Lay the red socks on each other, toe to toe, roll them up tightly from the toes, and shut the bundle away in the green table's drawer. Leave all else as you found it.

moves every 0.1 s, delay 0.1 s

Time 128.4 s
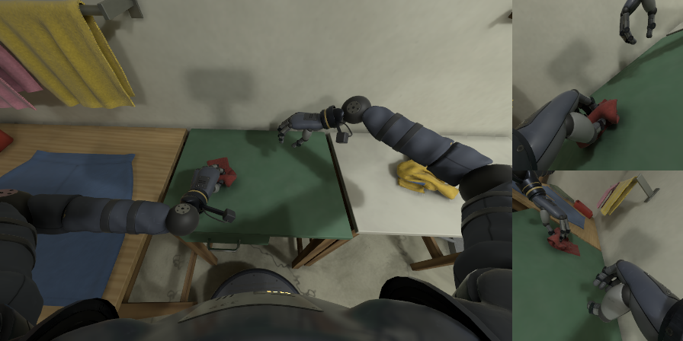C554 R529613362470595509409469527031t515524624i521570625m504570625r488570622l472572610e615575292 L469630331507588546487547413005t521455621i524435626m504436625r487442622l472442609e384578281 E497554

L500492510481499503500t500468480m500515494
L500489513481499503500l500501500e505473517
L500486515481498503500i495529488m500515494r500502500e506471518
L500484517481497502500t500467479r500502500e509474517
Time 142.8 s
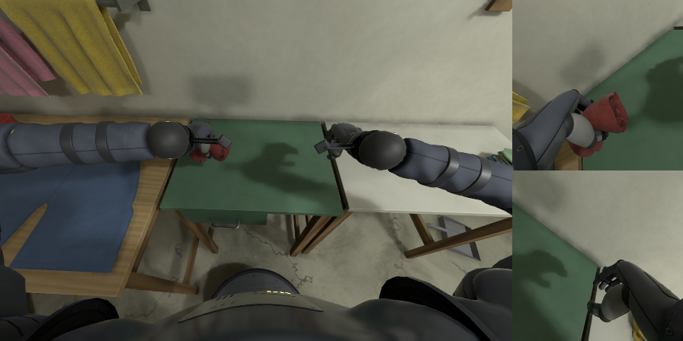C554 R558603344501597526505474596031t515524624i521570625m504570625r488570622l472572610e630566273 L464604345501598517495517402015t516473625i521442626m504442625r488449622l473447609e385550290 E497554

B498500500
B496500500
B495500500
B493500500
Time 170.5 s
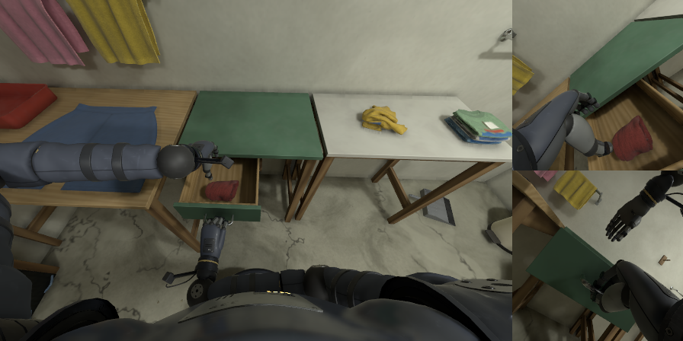C554 R464659305504571571502429571000t515542623i521550624m503547625r488552621l474555608e541630255 L464618340501599513495513401072t515497625i521409626m504409626r487409622l473410608e385557289 E497554

Rt505532483i498483492m502493496r501493496l501497499
R498496497t502514495i499493497m501497499r500497499l501499500
R498496499t500499500i501500500m500501500r500501500l500501500
R498496505t500498500i501502500m500502500r500502500l500502500
R499497512t500498499i500503499m499503499r500503500l499503500
R500498522t501499499i500505500m499504500r500504500l500505500
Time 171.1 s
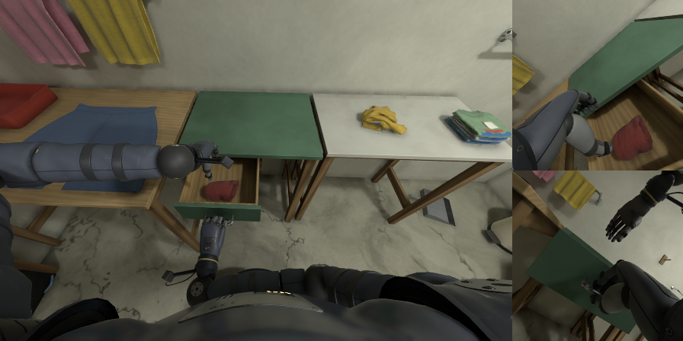C554 R463658308503571571503429571000t515535625i522552624m503548624r488554621l473557608e541630257 L464618340501599514495514401072t515497625i521409626m504409626r487409622l473410608e385557290 E497554

R502499531t501497499i500508501m499510501r500505500l500507501
R502498539t501498499m500513501r500507500l500505501
R502499543t501498500i499505502m500514502r500509501
R502498544i499505501m500516503r500508502e500492525
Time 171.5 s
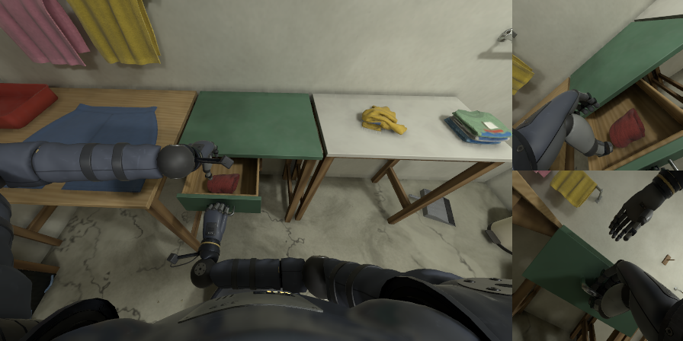C554 R464658322504571571503429571010t515531624i521559625m503553622r488559620l473563609e541628263 L464618340500599514495514401072t515497625i521409626m504409626r487409622l473410608e385557290 E497554

R503499544t500501501i499503501m501516504r500506502e500489533
R503499545m502516504e499487532
R503499545m502515504e498486529
R502498543i500499500m502514505r500499500e497485528
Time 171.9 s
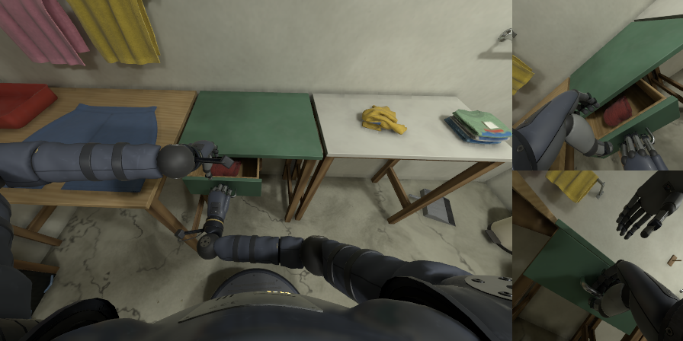C554 R465658339504571571504429570014t515532625i521562626m505560623r488565622l473563609e540623275 L464618340500599514495514401072t515497625i521409626m504409626r487409622l473410608e385557290 E497554

R502498541r500497499e496486524
R502499535m501512505e496489517
R502499528
R501499522
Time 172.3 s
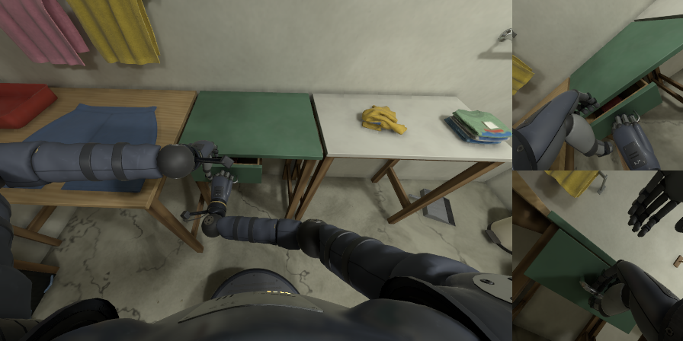C554 R466658353504571571504429570015t515532625i521561625m506563626r488562621l473563609e539619282 L464618340500599514495514401072t515497625i521409626m504409626r487409622l473410608e385557290 E497554

R501499519m500509502
R501499516
R501499514m500508502
R501499512m499508502
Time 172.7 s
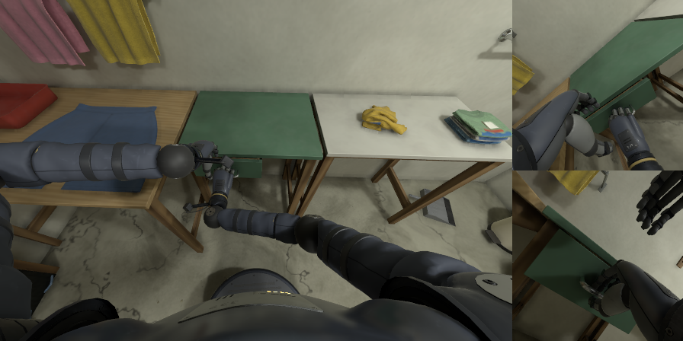C554 R466658359503571571504429570015t515532625i521561625m505563626r488562621l473563609e537617284 L464618340500599514495514401072t515497625i521409626m504409626r487409622l473410608e385557290 E497554

R501499511
R501499511m499507502
R502499511m498507502
R502499510
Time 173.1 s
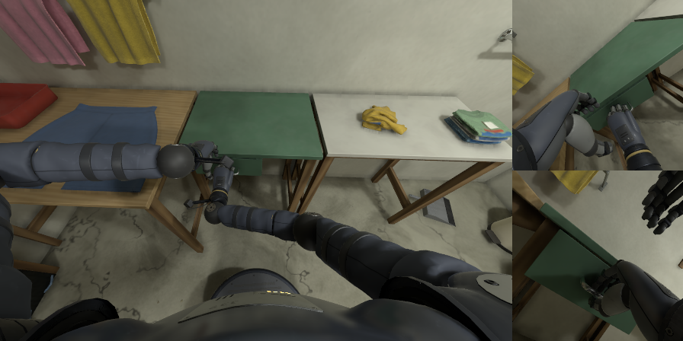C554 R466658362503571571503429570014t515532625i521561625m504561626r488562621l473563609e536616285 L464618340501599514495514401072t515497625i521409626m504409626r487409622l473410608e385557290 E497554

R502500510
R503500509m499508502
R503500507
hold
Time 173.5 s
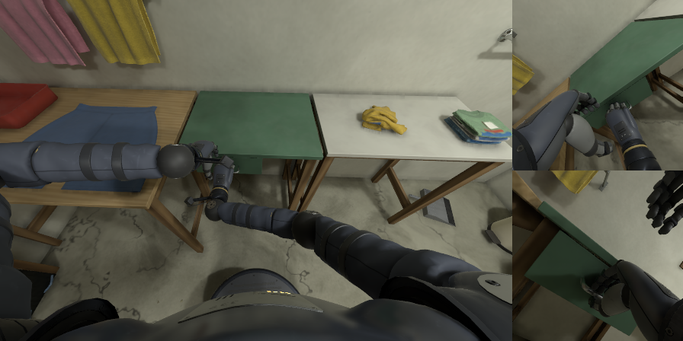C554 R466657364503570571503429570013t515532625i521561625m504559625r488562621l473563609e536615286 L464618340501599514495514401072t515497625i521409626m504409626r487409622l473410608e385557290 E497554

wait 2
Ri500501500m499511503l500501500
R503500500t500498500i500503500m499513503r500502500l500503500
R503499496t500497500i500504500m499515503r500503500l500504500
R502498494t500495500i500504500m500516502r500505500l500505500
R501498493t500497500r500503500
